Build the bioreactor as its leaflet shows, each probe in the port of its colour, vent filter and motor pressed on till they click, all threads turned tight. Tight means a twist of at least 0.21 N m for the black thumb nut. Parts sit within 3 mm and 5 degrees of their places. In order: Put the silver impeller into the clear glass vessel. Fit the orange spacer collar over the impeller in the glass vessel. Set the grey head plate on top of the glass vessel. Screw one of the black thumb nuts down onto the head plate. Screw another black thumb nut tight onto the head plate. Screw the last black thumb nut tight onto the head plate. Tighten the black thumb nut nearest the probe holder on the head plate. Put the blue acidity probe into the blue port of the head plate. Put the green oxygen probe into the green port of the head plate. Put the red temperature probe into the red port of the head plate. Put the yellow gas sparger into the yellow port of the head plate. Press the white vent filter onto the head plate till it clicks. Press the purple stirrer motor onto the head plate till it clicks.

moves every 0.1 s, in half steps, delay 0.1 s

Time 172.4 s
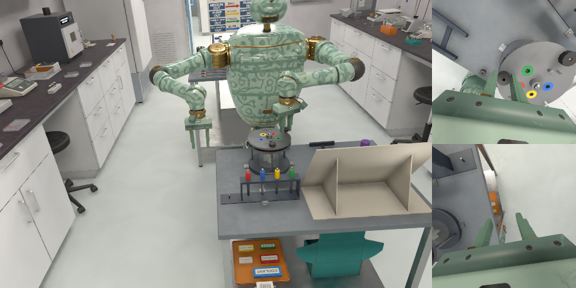C530 R471677544501598480400500496050e426617611 L564671561499600500410499457027e635613577

L500506502
L502504502
L502504500
L502504502
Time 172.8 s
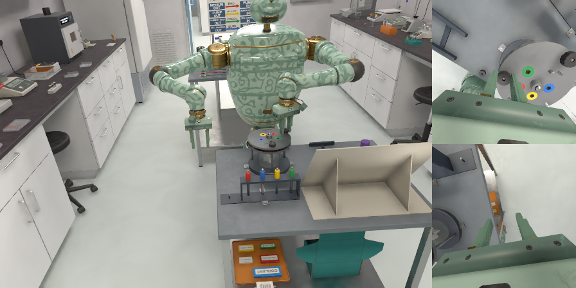C530 R471677544501598480400500496050e426617611 L564672561499600500410500457027e634614577

hold
hold
L502504502500550500500
L500504502500600500500
L500504502500616500500e500540506
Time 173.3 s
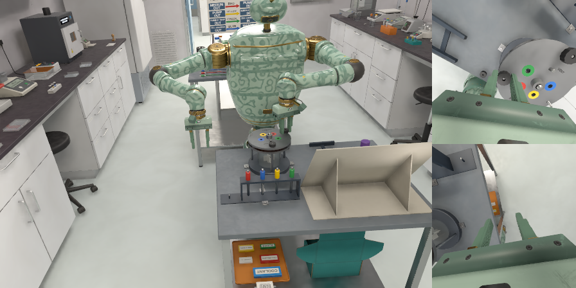C530 R471677544501598480400500496050e426617611 L564672561499600500404499471027e634615578

L500504502500616500500
L502504504500618500500
L502506504500618500500e496542508
L502506504500618500500
